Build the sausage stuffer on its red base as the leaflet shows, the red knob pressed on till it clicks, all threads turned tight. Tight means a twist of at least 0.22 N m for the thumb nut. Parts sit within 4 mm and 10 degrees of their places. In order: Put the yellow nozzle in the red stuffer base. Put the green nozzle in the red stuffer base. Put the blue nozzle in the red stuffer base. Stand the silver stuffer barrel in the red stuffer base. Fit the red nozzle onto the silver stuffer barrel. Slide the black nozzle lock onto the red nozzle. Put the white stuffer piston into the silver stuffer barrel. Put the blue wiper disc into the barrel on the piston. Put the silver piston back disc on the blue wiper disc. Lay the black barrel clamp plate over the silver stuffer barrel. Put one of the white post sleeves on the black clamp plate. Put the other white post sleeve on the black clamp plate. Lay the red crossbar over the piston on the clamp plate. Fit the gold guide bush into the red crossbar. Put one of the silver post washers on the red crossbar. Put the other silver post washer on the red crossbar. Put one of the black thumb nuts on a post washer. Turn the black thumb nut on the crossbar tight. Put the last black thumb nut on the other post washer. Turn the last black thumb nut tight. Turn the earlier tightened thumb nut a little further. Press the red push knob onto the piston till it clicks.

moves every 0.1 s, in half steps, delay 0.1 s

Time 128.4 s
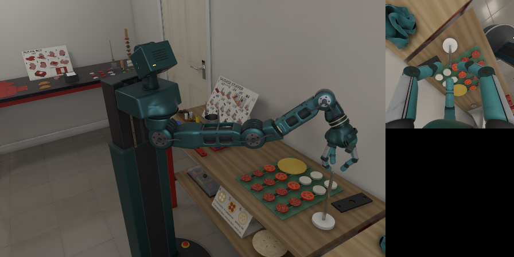C527 R616661470500600500423500563035t500474653i523513653m477513652e549638493

R499540501
R500542500
R500544500
R500542500
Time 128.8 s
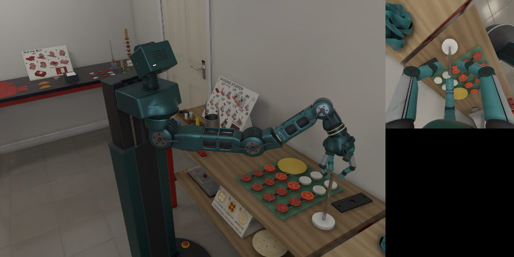C527 R616670470500600500423500563035t500474653i523513653m477513652e548647493

R500542500
R500542500
R500540500
R500536500
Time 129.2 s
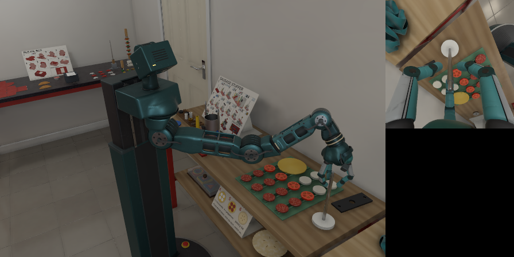C527 R616680470500600500423500563035t500474653i523513653m477513652e548655494

R499526499
R497516500
hold
R500502500
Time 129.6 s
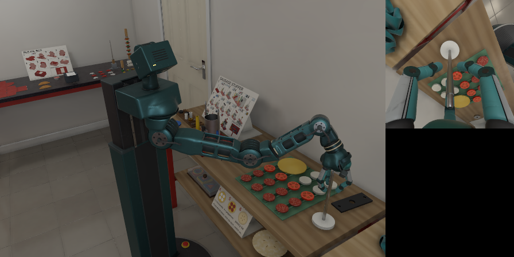C527 R616683470500600500423500563035t500474653i523513653m477513652e547658494

hold
R500500500
Rt500503500i497498500m502499500
Rt500505500i495497500m504498500
Rt500505500
Rt500505500i495497500m504498500
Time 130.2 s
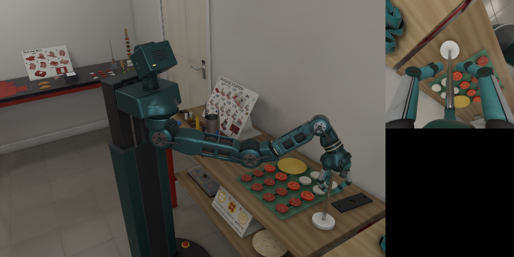C527 R616683470500600500423500563028t500478653i519511653m480512652e547658494

Rt500505500i495497500m504498500
Rt500505500i495497500m504498500
Rt500505500i495497500m504498500
Rt500505500i495497500m504498500
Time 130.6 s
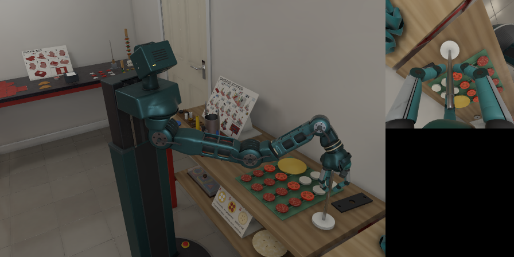C527 R616683470500600500423500563016t500484653i514508653m484509652e547658494

Rt500505500i495497500m504498500
Rt500505500i495497500m504498500
Rt500501500i499500499m504498500
Rm504497500
Rt500507496i490494494m507496496
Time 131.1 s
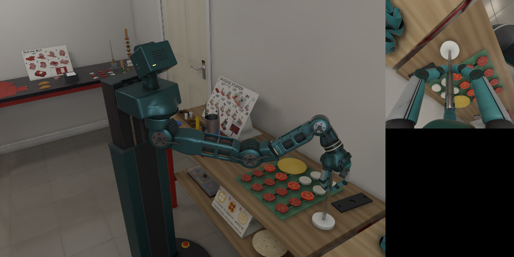C527 R616682470500600500423500563009t500488653i511506653m489507653e547658494

Rt500517491i478487486m517490488
R500498500t500521488i474485482m522487483
R500484500
R500468500i476486483
R494448500499504499500t500521487i473484480m525486481
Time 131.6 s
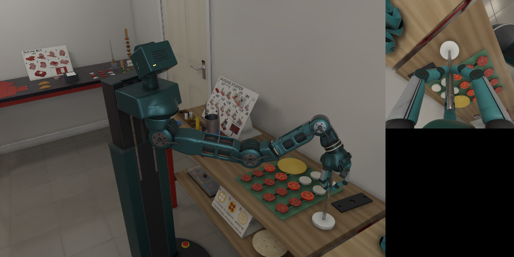C527 R616680470499600500423500563005t500490652i509505652m489506652e547656494

R490430499499508499500t500523486i471483477m527484479
R484416499501512499500t500525483i468481473m530483475
R477410497500514500500
R473408496500516500500
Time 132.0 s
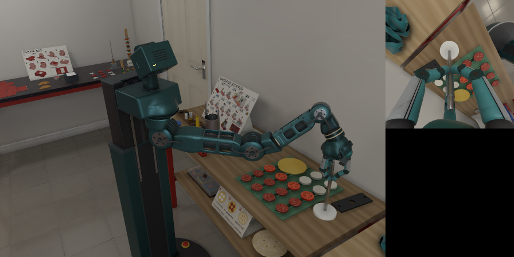C527 R613663470500600500428500570005t500491652i509505652m489506652e549645494

R475412497500518500500t500524484
R477422497500516500500
R482434499501510501500
R487452499501506501500
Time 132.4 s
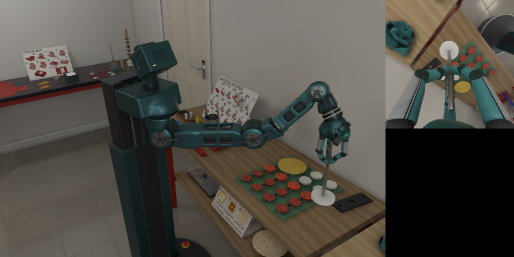C527 R609648469500600500436500577005t500491652i509505652m489506652e548632493

R491468497500504500500
R496484499
R497492500
hold
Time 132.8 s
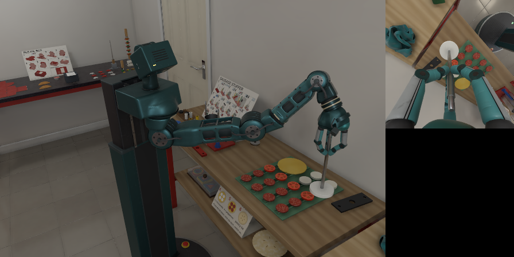C527 R607643469500600500438500578005t500491652i509505652m489506652e548628493

hold
hold
B496500500
B489500500
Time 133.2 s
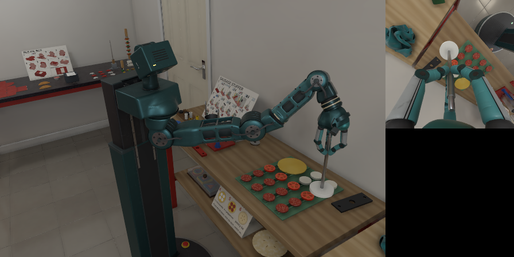C527 R607643469500600500438500578005t500491652i509505652m489506652e548629494

B481500500
Ri468482474m531483474 B474500500
B466500500
B460500500
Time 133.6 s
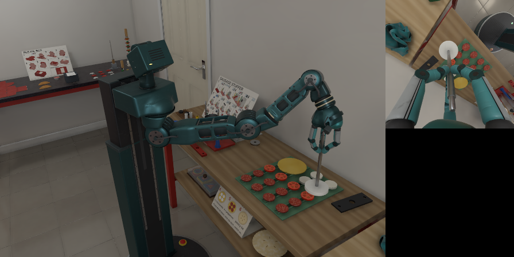C527 R600643477500600500438500578005t500491652i509505652m489506652e540629502

B454500499
B448500499
B443500499
B439500500
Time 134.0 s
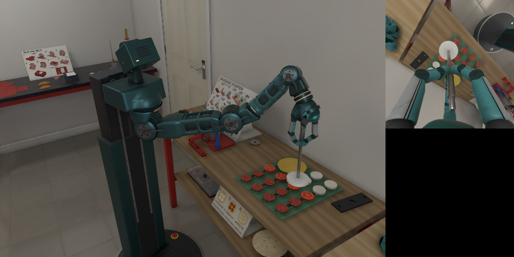C527 R584643493500600500438500578005t500491652i509505652m489506652e524629518

B435500500
B432500499
B431500499
B430500499
